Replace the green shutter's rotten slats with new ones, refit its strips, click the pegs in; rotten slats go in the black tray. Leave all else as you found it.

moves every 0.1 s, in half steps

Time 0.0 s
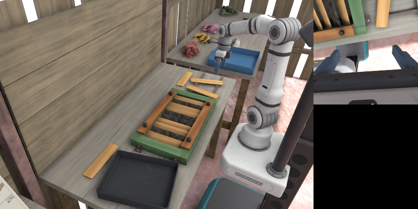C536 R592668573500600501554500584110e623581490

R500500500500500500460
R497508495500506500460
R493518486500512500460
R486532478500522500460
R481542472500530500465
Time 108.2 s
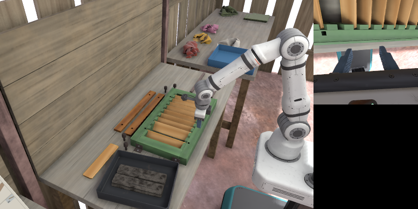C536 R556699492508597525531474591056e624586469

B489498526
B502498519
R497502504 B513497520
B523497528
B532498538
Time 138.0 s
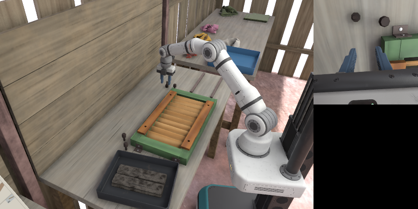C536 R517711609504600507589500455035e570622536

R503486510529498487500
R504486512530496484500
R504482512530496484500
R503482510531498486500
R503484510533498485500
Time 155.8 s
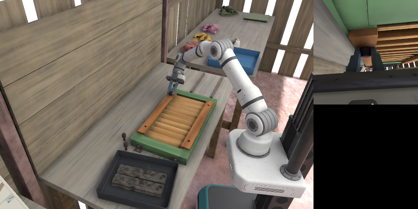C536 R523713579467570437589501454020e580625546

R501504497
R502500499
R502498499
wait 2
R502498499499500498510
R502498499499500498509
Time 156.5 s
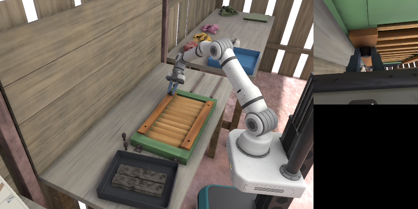C536 R523713579467571437589500454020e581624546

hold
R500498500500500500500
hold
R500500500
R502492504502500499511
R506480512507500496500
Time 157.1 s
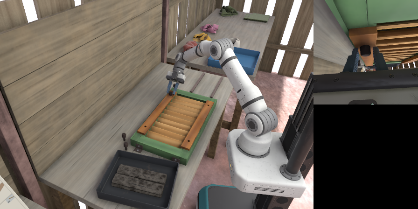C536 R523711579468572438589500454029e581624545

R513466525516500492500
R517456538525500487500
R517464550530500484500
R516484557532500484500
R514500558534500483500
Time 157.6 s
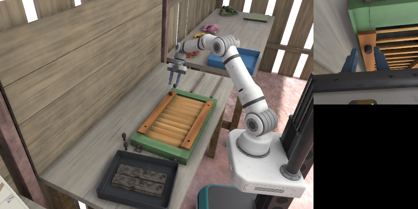C536 R528704592478588458589500454038e582618541

R514506558536500482500
R514506558536498482500
R513508561534498483500
R513510561534500483500
R514514562535500484500
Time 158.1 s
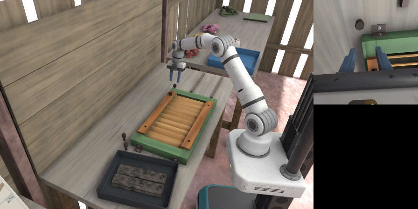C536 R532706608494599488589500454040e580618540

R512520554529500487500
R509528538518500491500
R504524521
R502512508
R501502502502500499500
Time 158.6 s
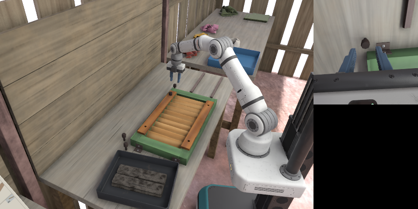C536 R533711615500600500589500454040e579620541

hold
hold
R500508500500500500490
R500520500
R500532500
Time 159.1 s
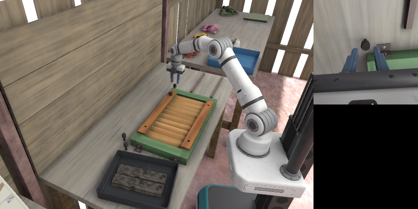C536 R533714615500600500589500454030e578621542

R501538502
R501534502
R498526501
R500514500
R500504500
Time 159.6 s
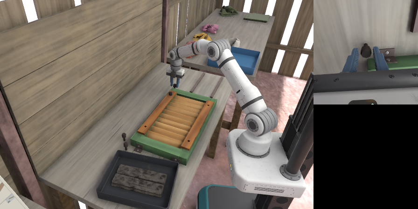C536 R533721616500600500589500454030e577624544

hold
R500498500500500500470
hold
hold
hold
hold
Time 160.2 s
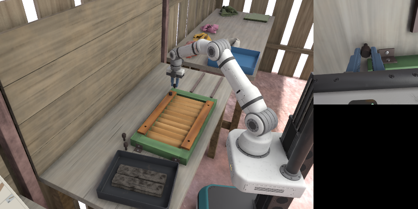C536 R533721616500600500589500454020e577624544

hold
R500484500
R500466500
R500438500
R504418495
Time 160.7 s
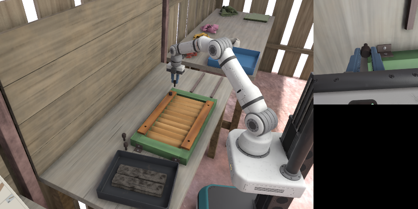C536 R533711616500600500589500454020e578622542

R517416476
R533430451
R548458432
R556484421
R560498415
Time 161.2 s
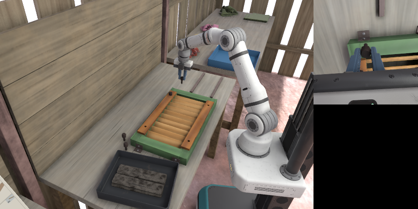C536 R544699600500600500589500454020e587605529

R559500413
R562500414
R560500415
R560498415
R560498415
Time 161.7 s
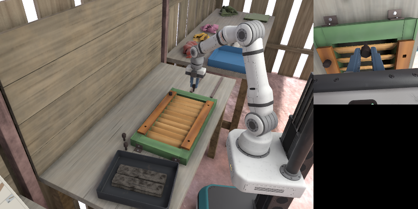C536 R560699576500600500589500454020e598591511

R560498415
R560498415
R557498419
R553500423
R540500443
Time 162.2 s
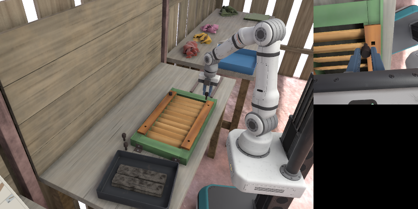C536 R575699554500600500589500454020e610583492

R526498464
R512500485
hold
R498500501
hold
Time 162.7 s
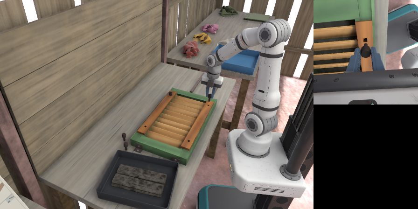C536 R578699551500600500589500454020e612582488

hold
hold
R500512500
R500524500
R499532503
R499534503
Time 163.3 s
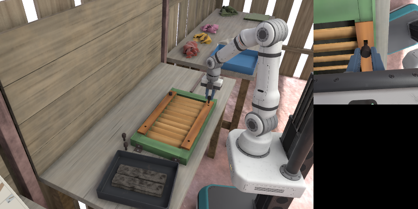C536 R577704552500600500589500454020e610583491

R500532500
R499526498
R500522500
R500522500
R499528498
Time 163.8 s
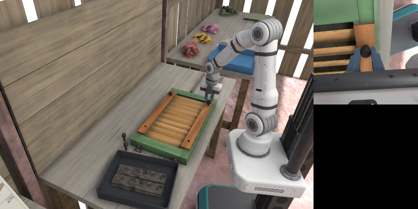C536 R577711552500600500589500454020e608584496

R499532498
R499536498
R500534500498500501500
R500522500
hold
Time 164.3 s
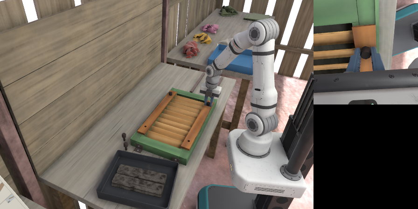C536 R577715552499600500589501454020e606585500

R499518498
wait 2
R499514498
R500508500
R500502500
R500498500
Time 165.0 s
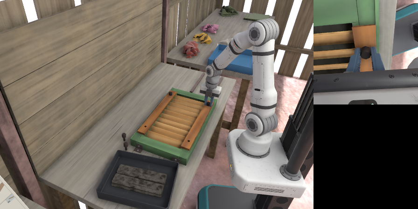C536 R577715552500600500589500454020e606585499

hold
hold
R500498500500500500510
R500498500500500500508
hold
hold
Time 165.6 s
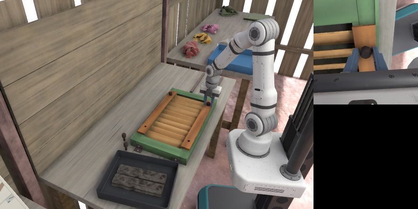C536 R577715552500600500589500454028e606585499

R500492500500500500511
R500476500
R488460495
R469450484
R444458470
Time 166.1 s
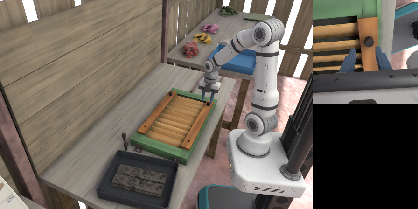C536 R573706549500600500589501454039e609584493

R421480460
R409498455
R404502453
R405502452
R405504452
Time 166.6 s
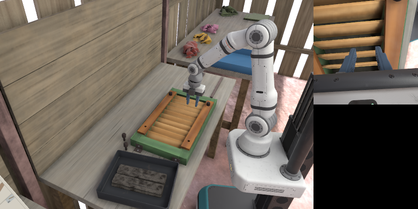C536 R548704537500600500589500454039e601584491

R404504453
R403502451500500500500
R403502451
R404502453
R405504452
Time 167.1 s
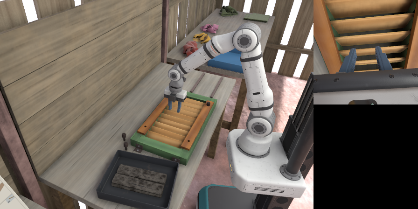C536 R522705524501600500589500454039e588588491

R405504452
R404504453
R404502453
R405502452
R405502452
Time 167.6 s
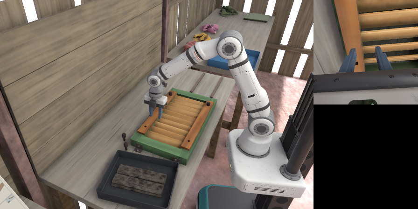C536 R496705511500600500589500454039e572595489

R406502454
R406502454
R405502452
R404502453
R406508454
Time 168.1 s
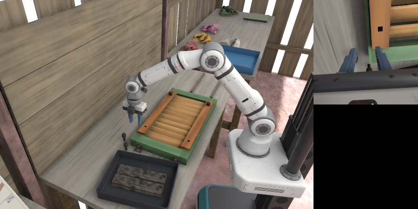C536 R470706498500600500589500454039e555606485

R412516455
R432524465
R459528478
R482522491
R495510498
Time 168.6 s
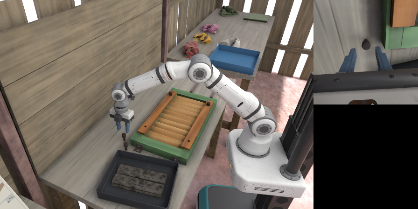C536 R457712492500600500589500454039e543618482

hold
hold
hold
R500508500500500500490
R502518499
R502530499
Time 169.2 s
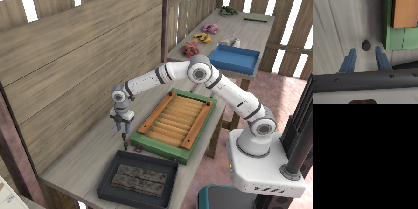C536 R457714492500600500589500454036e542619482

R502536499
R500532500
R499522498
R502510499
R502504499
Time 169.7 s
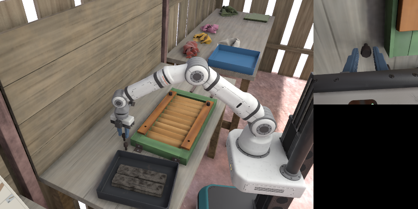C536 R457721491500600500589500454029e540621482

hold
R500500500500500500470
hold
hold
R500498500
